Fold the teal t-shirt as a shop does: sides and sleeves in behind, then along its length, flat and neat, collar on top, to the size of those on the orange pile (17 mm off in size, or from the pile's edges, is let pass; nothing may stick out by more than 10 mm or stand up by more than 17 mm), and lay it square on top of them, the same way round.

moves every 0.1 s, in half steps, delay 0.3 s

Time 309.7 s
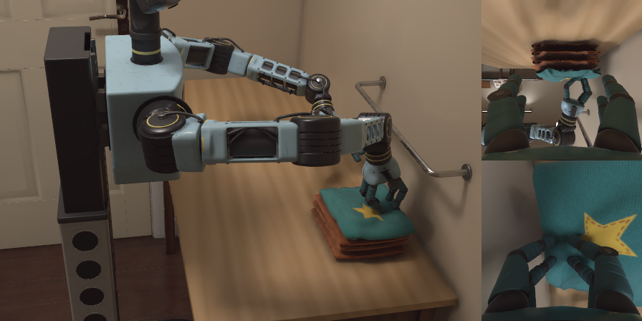C531 R596719565527596505406527482017t519483631i519516630m481516631r481484631e540642502 L570712609517547413598500519112t519566631i519434631m481434631r481566631e488671674

R496474486
R501478477
R503484473
R501490477
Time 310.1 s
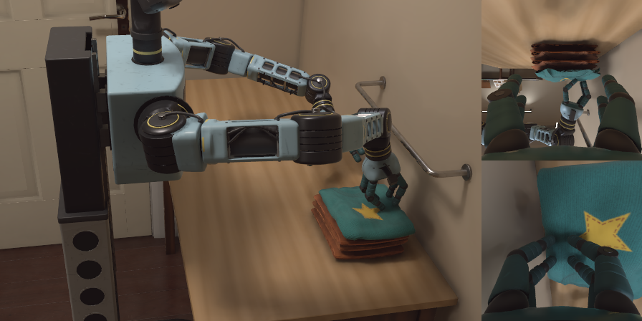C531 R596714565527596505406528482017t519483631i519516631m481517631r481484631e540639501 L571712609517547413598500519112t519566631i519434631m481434631r481566631e488671674

hold
hold
hold
R499492489
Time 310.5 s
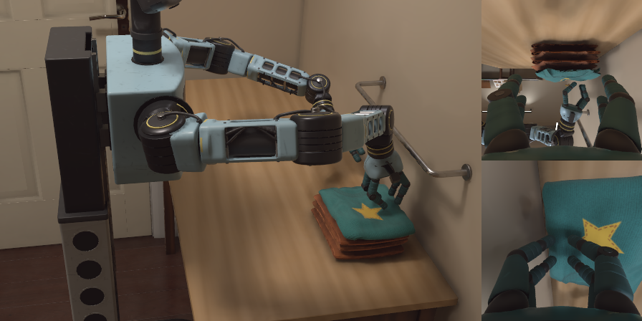C531 R596712561527596505406528482017t519483631i519516631m481517631r481484631e539638498 L571712609517547413598500519112t519566631i519434631m481434631r481566631e488671674

R503488476
R505488464
R506492457
R508498451
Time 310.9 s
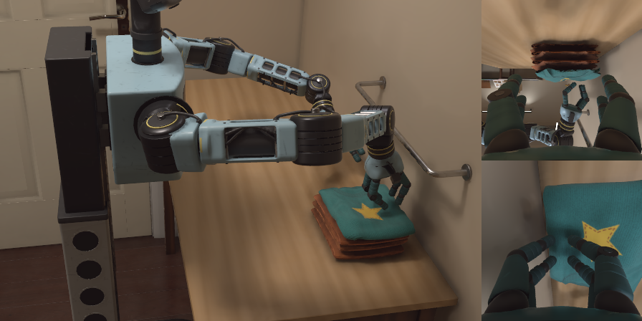C531 R597712560527596505406528482017t519483631i519516631m481517631r481484631e539638496 L571712609517547413598500519112t519566631i519434631m481434631r481566631e488671674

R510504450
R509508454
R509514460
R505518473
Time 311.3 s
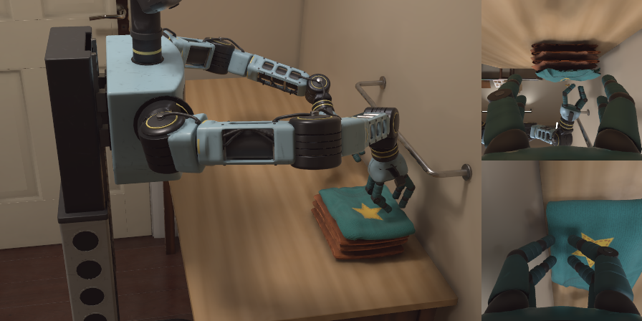C531 R598711554527596505406528482017t519483631i519516631m481517631r481484631e538638491 L571712609517547413598500519112t519566631i519434631m481434631r481566631e488671674

R505524483
R504528493
R504530498
R503528500
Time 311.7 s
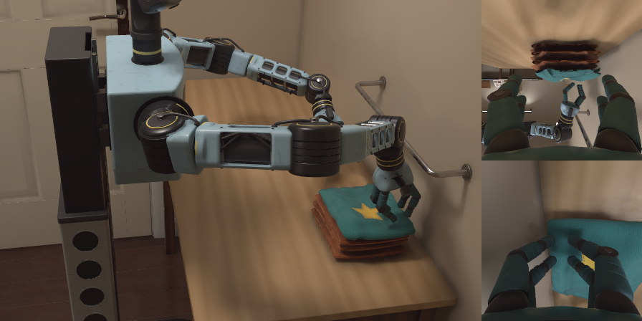C531 R599713548527596505406528482017t519483631i519516631m481517631r481484631e537639488 L571712609517547413598500519112t519566631i519434631m481434631r481566631e488671674

R501522499
hold
R499506499
hold
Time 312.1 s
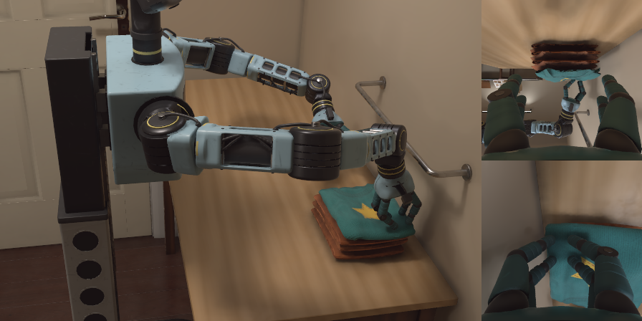C531 R600718548527596505406527482017t519483631i519516631m481517631r481484631e538641489 L571712609517547413598500519112t519566631i519434631m481434631r481566631e488671674

hold
R500502500
R500504500
hold
R500504500
hold
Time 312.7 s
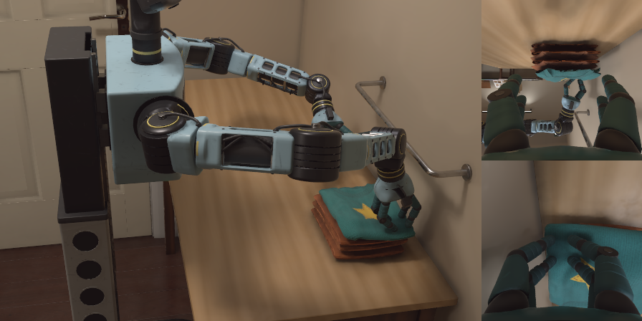C531 R600719548527596505406527482017t519483631i519516631m481517631r481484631e538642490 L570712609517547413598500519112t519566631i519434631m481434631r481566631e488671674

R500506500
hold
hold
hold
R501506499
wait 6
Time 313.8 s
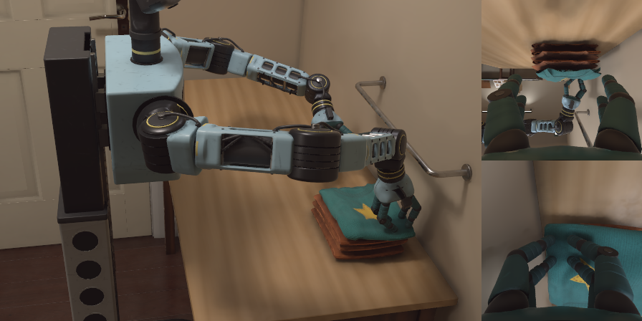C531 R600719548527596505406527482016t519483631i519516630m481516631r481484631e538642490 L570712609517547413598500519112t519566631i519434631m481434631r481566631e488671674

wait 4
R500500500
R500494500
R499486499501498499500
R497476497
R493470496
R487466497
R481470497499500501500
R477474496499500504500
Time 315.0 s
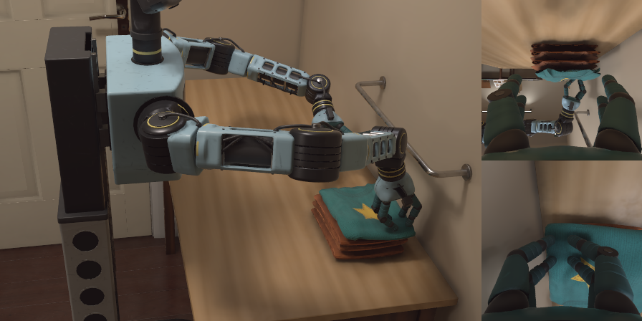C531 R600717548527596506406528481017t519483631i519516631m481517631r481484631e538641489 L571712609517547413598500519112t519566631i519434631m481434631r481566631e488671674

R480484496
hold
hold
hold
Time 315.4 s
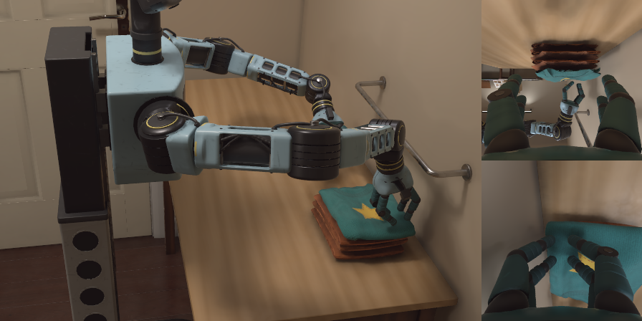C531 R598713548526596505405527481017t519483631i519517631m481517631r481484631e537639487 L571712609517547413598500519112t519566631i519434631m481434631r481566631e488671674

R483490495499500504500
R470484492498500509500
R457482491498502514500
R451486489495500517500
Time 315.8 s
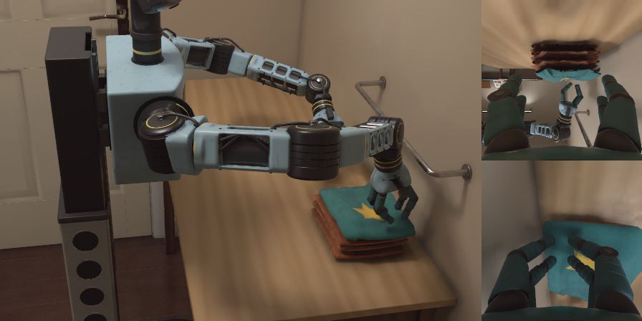C531 R597712547525597505405526481017t519483631i519517631m481517631r481484631e537638486 L571712609517547413598500519112t519566631i519434631m481434631r481566631e488671674

R451490489497500519500
R451496489495500517500
R450500487497500519500
R447502488497500519500
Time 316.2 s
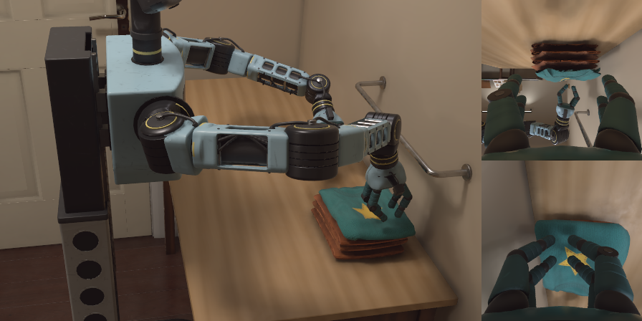C531 R591710546519598504404519481017t519483631i519517631m481517631r481484631e536637484 L570712609517547413598500519112t519566631i519434631m481434631r481566631e488671674

R447506488497500519500
R448508489497500519500
R457512491497500516500
R467516492497500513500
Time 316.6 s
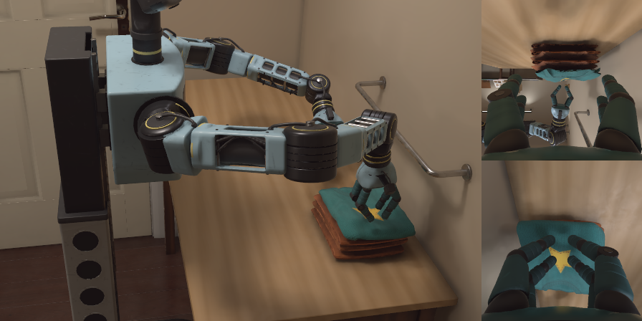C531 R582710544508600502402508481017t519483631i519517631m481517631r481484631e535637481 L571712609517547413598500519112t519566631i519434631m481434631r481566631e488671674

R478520494
R487526497
R493530499
R496532499
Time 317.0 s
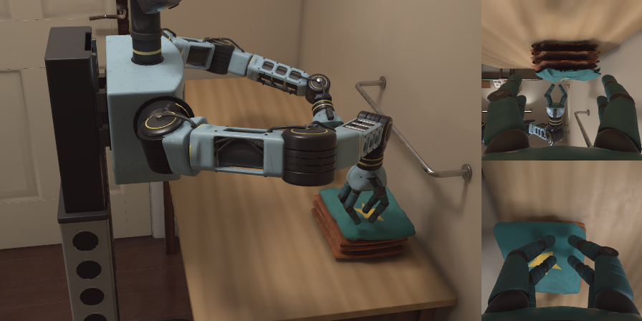C531 R576713543501600500402501481017t519483631i519517631m481517631r481484631e534638480 L571712609517547413598500519112t519566631i519434631m481434631r481566631e488671674

R499528499
R499524499
hold
hold
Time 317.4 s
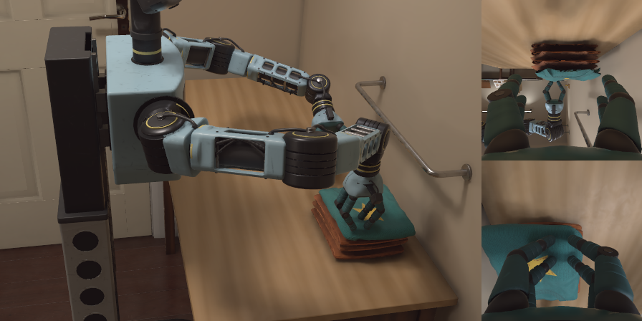C531 R575717542500600500402500481017t519483631i519517631m481517631r481484631e535640481 L571712609517547413598500519112t519566631i519434631m481434631r481566631e488671674

hold
hold
hold
R499504499
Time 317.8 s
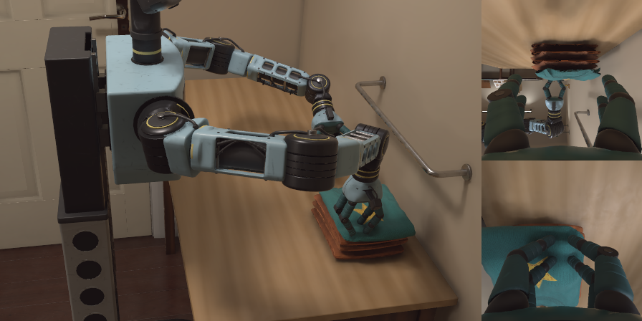C531 R575719542500600500402500481017t519483631i519517631m481517631r481484631e535641481 L570712609517547413598500519112t519566631i519434631m481434631r481566631e488671674

hold
R499504499
R500504500
R500506500
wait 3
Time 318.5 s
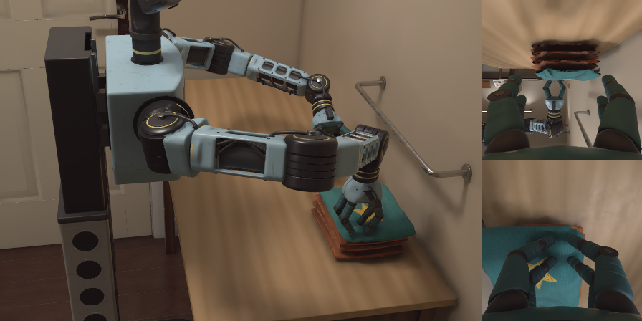C531 R576720542500600500402500481017t519483631i519517631m481517631r481485631e535641481 L570712609517547413598500519112t519566631i519434631m481434631r481566631e488671674

R497506500
hold
hold
R499506499
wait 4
R499508499
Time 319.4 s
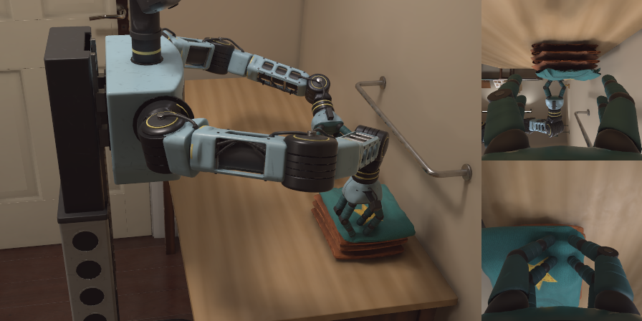C531 R576720543500600500402500481017t519483631i519517631m481517631r481485630e535641481 L570712609517547413598500519112t519566631i519434631m481434631r481566631e488671674

hold
R497506500
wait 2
R499506499
hold
R499500499
R499494499
R499484499
R497476500
R497468500
R497464500
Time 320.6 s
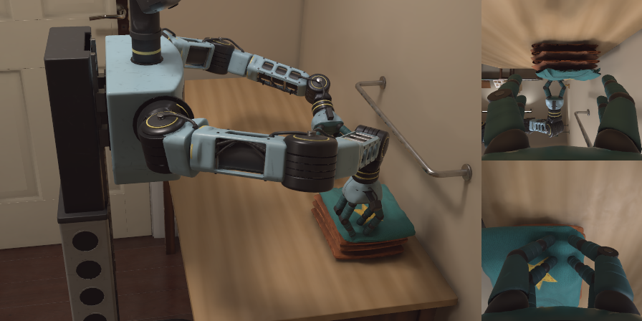C531 R576719542500600500402500481017t519483631i519517631m481517631r481485631e535641481 L571712609517547413598500519112t519566631i519434631m481434631r481566631e488671674

R499462499
R499462499
R499462499
R497472500
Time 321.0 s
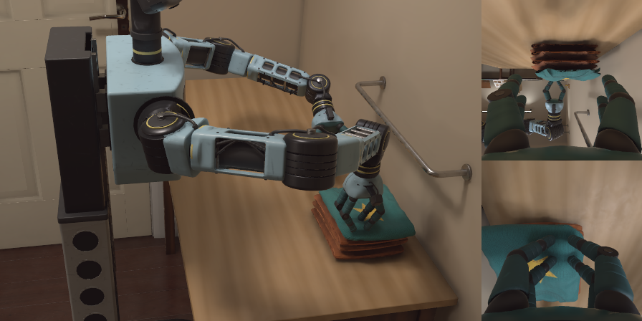C531 R576715543500600500402500481017t519483631i519517631m481517631r481484631e535639480 L571712609517547413598500519112t519566631i519434631m481434631r481566631e488671674

hold
hold
hold
R499490499
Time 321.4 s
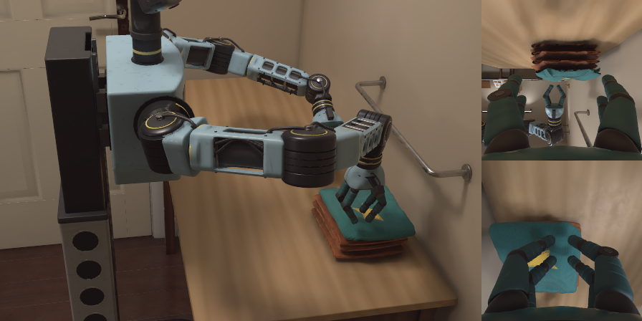C531 R576710542500600500402500481017t519483631i519517631m481517631r481484631e534637480 L571712609517547413598500519112t519566631i519434631m481434631r481566631e488671674

R499482499
R499478499
R497478500
hold
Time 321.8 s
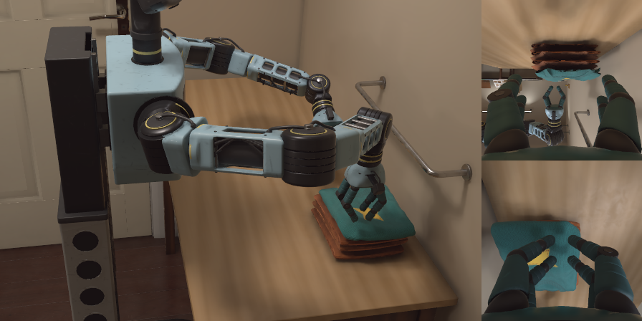C531 R576709542500600500402500481017t519483631i519517631m481517631r481484631e534637480 L571712609517547413598500519112t519566631i519434631m481434631r481566631e488671674

hold
R499496499
hold
hold
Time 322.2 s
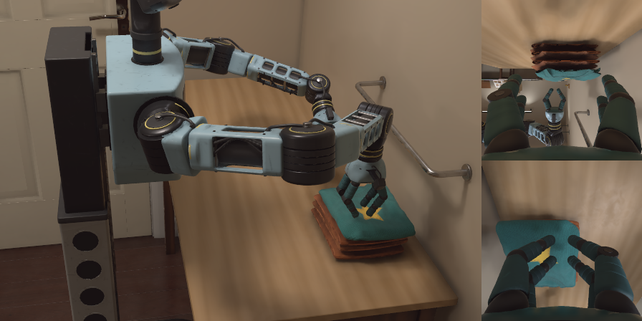C531 R576706543500600500402500481017t519483631i519517631m481517631r481484631e534636480 L571712609517547413598500519112t519566631i519434631m481434631r481566631e488671674

R500502503
R503506505
R506514511
R509520514
R509524514
